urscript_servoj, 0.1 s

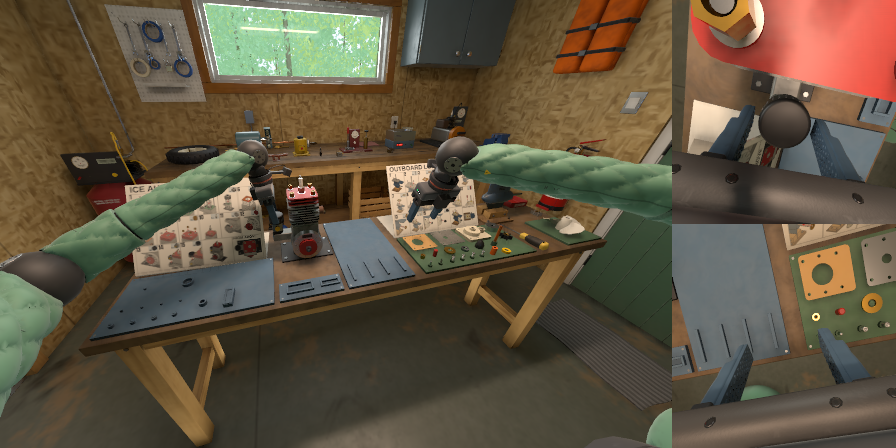R joints 123 77 -112 124 -94 80 -133, 663 -437 193, 35 0 -94, -1 -100 0, 70. L joints 81 24 -68 86 85 -99 -30, 861 -1 153, 0 -17 -98, -100 1 0, 60. Torso joints 523. Base. Camera 150 -27 517, 83 -22 -50, -26 -97 0
servoj([2.1382, 1.3518, -1.9588, 2.1622, -1.6424, 1.3916, -2.3280]) # right
rq_move(93) # right
servoj([1.4176, 0.4152, -1.1817, 1.5023, 1.4884, -1.7265, -0.5255]) # left
rq_move(116) # left
set_torso([0.523])
set_base([0.000, 0.000, 0.0000])

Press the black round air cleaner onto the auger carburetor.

set_base([0.000, 0.000, -0.0002])
